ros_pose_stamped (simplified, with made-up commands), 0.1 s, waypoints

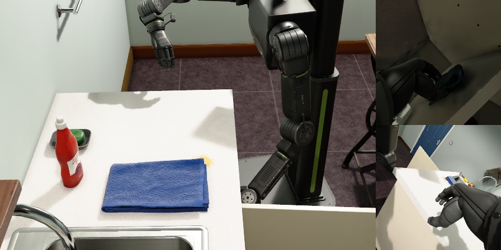R 463 76 995, -4 20 -98, -20 96 21, 41, tips 13 13 105, 18 66 105, 3 66 105, -11 66 102, -23 67 92. L 413 319 557, 64 -29 -71, -65 30 -70, 30, tips 13 -18 104, 18 -61 105, 4 -61 105, -11 -61 102, -23 -63 92. Camera 606 1724 1990, -10 -79 -61, -99 15 -4
right_pose: {position: {x: 0.4629, y: 0.0761, z: 0.9953}, orientation: {x: 0.101, y: -0.989, z: -0.103, w: 0.010}}
right_gripper: {position: 0.0405}
right_thumb: {thumb_x: 0.0125, thumb_y: 0.0126, thumb_z: 0.1045}
right_index: {index_x: 0.0179, index_y: 0.0656, index_z: 0.1053}
right_middle: {middle_x: 0.0034, middle_y: 0.0658, middle_z: 0.1054}
right_ring: {ring_x: -0.0106, ring_y: 0.0663, ring_z: 0.1023}
right_little: {little_x: -0.0229, little_y: 0.0674, little_z: 0.0921}
left_pose: {position: {x: 0.4127, y: 0.3186, z: 0.5572}, orientation: {x: -0.499, y: 0.780, z: -0.318, w: 0.204}}
left_gripper: {position: 0.0305}
left_thumb: {thumb_x: 0.0128, thumb_y: -0.0178, thumb_z: 0.1044}
left_index: {index_x: 0.0175, index_y: -0.0609, index_z: 0.1053}
left_middle: {middle_x: 0.0035, middle_y: -0.0609, middle_z: 0.1052}
left_ring: {ring_x: -0.0105, ring_y: -0.0609, ring_z: 0.1021}
left_little: {little_x: -0.0227, little_y: -0.0631, little_z: 0.0916}

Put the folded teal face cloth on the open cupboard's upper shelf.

right_pose: {position: {x: 0.4633, y: 0.0757, z: 0.9955}, orientation: {x: 0.103, y: -0.990, z: -0.099, w: 0.009}}
right_gripper: {position: 0.0413}
right_thumb: {thumb_x: 0.0125, thumb_y: 0.0127, thumb_z: 0.1045}
right_index: {index_x: 0.0179, index_y: 0.0655, index_z: 0.1052}
right_middle: {middle_x: 0.0030, middle_y: 0.0662, middle_z: 0.1053}
right_ring: {ring_x: -0.0106, ring_y: 0.0664, ring_z: 0.1023}
right_little: {little_x: -0.0228, little_y: 0.0675, little_z: 0.0921}
left_pose: {position: {x: 0.3804, y: 0.3329, z: 0.5599}, orientation: {x: -0.503, y: 0.785, z: -0.307, w: 0.193}}
left_gripper: {position: 0.0310}
left_thumb: {thumb_x: 0.0128, thumb_y: -0.0175, thumb_z: 0.1045}
left_index: {index_x: 0.0181, index_y: -0.0615, index_z: 0.1054}
left_middle: {middle_x: 0.0035, middle_y: -0.0617, middle_z: 0.1052}
left_ring: {ring_x: -0.0105, ring_y: -0.0610, ring_z: 0.1023}
left_little: {little_x: -0.0228, little_y: -0.0632, little_z: 0.0916}
